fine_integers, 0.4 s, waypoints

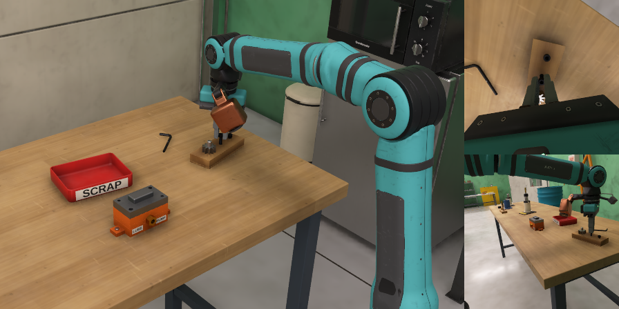R 641 -324 54, 0 0 -100, -96 -28 0, 12. Camera 3 1091 850, 34 -81 -48, -90 -42 6
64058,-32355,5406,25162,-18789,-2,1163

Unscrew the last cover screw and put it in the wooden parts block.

64147,-32232,5254,25160,-18792,15,0
